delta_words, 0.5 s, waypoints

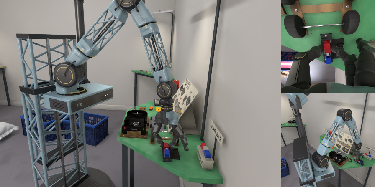R 144 508 859, 4 100 -8, 98 -6 -18, 17, tips 0 -24 175, 30 95 176, 0 17 179, -30 95 176. Camera 545, 1 28 96, 100 -2 0

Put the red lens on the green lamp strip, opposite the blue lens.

R down 1 tipaway 1 ccw 1 open 8t500496500i500505498m500505499r500505497
